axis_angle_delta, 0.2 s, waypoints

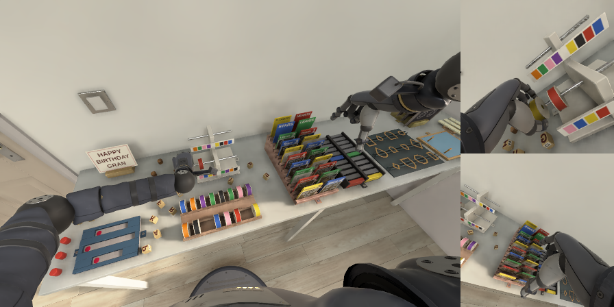R 410 -348 1208, 0 0 -100, 100 0 0, 72, tips 15 -12 123, 16 105 124, 6 43 74, -10 40 67, -21 39 59. L 588 113 890, 36 6 -93, -92 -14 -36, 31, tips 15 -14 124, 14 -76 125, 6 -45 63, -10 -43 56, -22 -42 50. Base. Camera 126 -10 1506, 64 -8 -77, -13 -99 0

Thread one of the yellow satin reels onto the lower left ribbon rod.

right position: 0.0 0.0 0.0; gripper: 7.2; thumb: 0.0 0.0 0.0; index: 0.0 0.0 0.0; middle: 0.0 0.0 0.0; ring: 0.0 0.0 0.0; little: 0.0 0.0 0.0
left position: 0.1 -0.4 0.0; gripper: 1.6; thumb: 0.1 -1.9 -0.3; index: 0.3 1.7 -0.3; middle: 0.0 0.0 0.0; ring: 0.0 0.1 0.0; little: 0.0 0.0 0.0
